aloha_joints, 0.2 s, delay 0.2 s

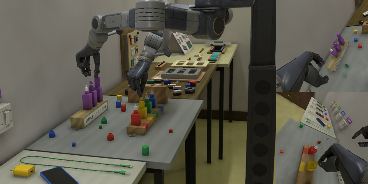R joints 7 93 -112 101 61 -37 45, 373 123 136, 0 1 -100, 40 92 1, 0, tips 12 42 124, 18 49 125, 6 45 63, -10 42 56, -22 42 51. L joints 59 100 -96 95 95 -46 8, 543 219 241, 0 0 -100, -88 48 0, 39, tips 15 -20 125, 24 -74 125, 6 -74 125, -10 -40 66, -22 -39 60. Torso joints 592. Base. Camera -116 1641 576, 30 -92 -26, -95 -30 -4
[1.028, 1.745, -1.674, 1.653, 1.654, -0.810, 0.143, 0.40, 0.015, -0.020, 0.125, 0.024, -0.074, 0.125, 0.006, -0.074, 0.125, -0.010, -0.040, 0.066, -0.022, -0.039, 0.060, 0.124, 1.619, -1.950, 1.761, 1.063, -0.650, 0.783, 0.00, 0.012, 0.042, 0.124, 0.018, 0.049, 0.125, 0.006, 0.045, 0.063, -0.010, 0.042, 0.056, -0.022, 0.042, 0.051, 0.592, 0.000, 0.000, 0.000]

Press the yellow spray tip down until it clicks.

[1.031, 1.747, -1.673, 1.657, 1.653, -0.809, 0.145, 0.40, 0.015, -0.020, 0.124, 0.024, -0.074, 0.125, 0.006, -0.073, 0.125, -0.010, -0.040, 0.066, -0.021, -0.040, 0.059, 0.129, 1.632, -1.938, 1.773, 1.083, -0.661, 0.776, 0.00, 0.017, 0.066, 0.115, 0.022, 0.027, 0.114, 0.006, 0.045, 0.063, -0.010, 0.043, 0.055, -0.022, 0.042, 0.050, 0.592, 0.000, 0.000, 0.000]
